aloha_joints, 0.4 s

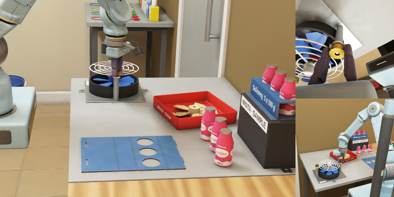R joints 10 31 38 124 -43 42 -110, 442 140 106, 0 0 -100, -49 -87 0, 27. Torso joints 517. Base. Camera 319 -1387 572, 14 93 -34, 99 -14 4
[0.172, 0.534, 0.667, 2.162, -0.755, 0.725, -1.919, 0.38, 0.517, 0.000, 0.000, 0.000]

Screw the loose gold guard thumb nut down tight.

[-0.008, 0.482, 0.463, 2.171, -0.560, 0.661, -1.186, 0.27, 0.517, 0.000, 0.000, 0.000]
